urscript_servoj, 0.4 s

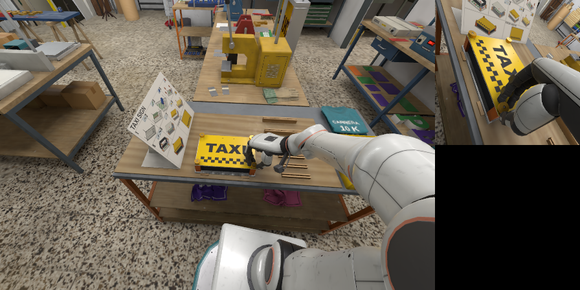R joints 7 -10 142 43 48 -109, 434 93 96, -1 5 -100, 64 76 3, 13, tips 14 47 175, 36 81 178, 10 81 177, -14 61 80, -31 59 72. Torso joints 507. Base. Head 11 51. Camera 15 172 708, 62 13 -78, 20 -98 0
servoj([0.1193, -0.1779, 2.4699, 0.7470, 0.8424, -1.9071])
rq_move(232)
set_thumb([0.014, 0.047, 0.175])
set_index([0.036, 0.081, 0.178])
set_middle([0.010, 0.081, 0.177])
set_ring([-0.014, 0.061, 0.080])
set_little([-0.031, 0.059, 0.072])
set_torso([0.507])
set_base([0.000, 0.000, 0.0000])
set_head([0.2002, 0.8874])

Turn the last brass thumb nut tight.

servoj([0.1165, -0.1813, 2.4727, 0.7432, 0.8354, -1.8911])
rq_move(223)
set_thumb([0.014, 0.044, 0.175])
set_index([0.035, 0.082, 0.178])
set_middle([0.010, 0.084, 0.177])
set_ring([-0.014, 0.060, 0.080])
set_little([-0.030, 0.059, 0.073])
